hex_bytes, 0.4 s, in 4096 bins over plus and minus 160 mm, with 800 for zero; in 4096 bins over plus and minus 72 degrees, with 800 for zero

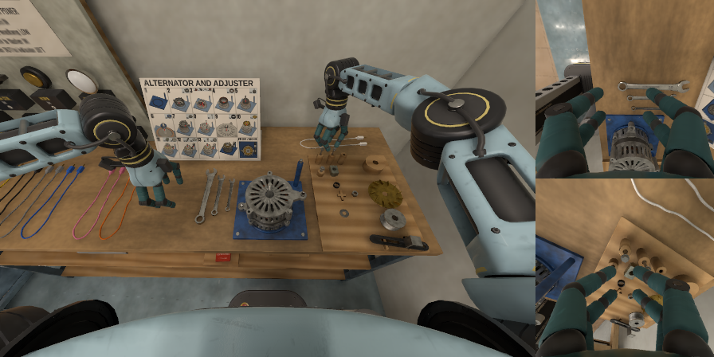R 213 455 473, 9 98 -16, 87 1 50, 21, tips 19 -19 131, 19 19 131, -19 19 131, -19 -19 131. L -258 414 252, 0 100 1, 1 -1 100, 55, tips 19 35 132, 19 -36 131, -19 -35 131, -19 35 131. Base. Head 0 54. Camera 577, 0 82 58, 100 0 0

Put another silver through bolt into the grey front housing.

80780680F800800800D008008008008008008008008008008008008007FC8007FF80080080082E800800800800800800800800800800800800800800800800800
